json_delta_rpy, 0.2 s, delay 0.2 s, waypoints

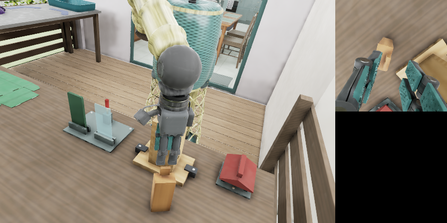R 905 57 1024, 0 0 -100, -95 -33 0, 40. Camera 1294 88 1413, -82 -9 -56, -19 97 12

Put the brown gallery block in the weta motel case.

{"arm": {"position": {"x": 0.4, "y": 1.6, "z": -4.7}, "rotation": {"roll": -0.1, "pitch": -0.3, "yaw": 0.7}}}
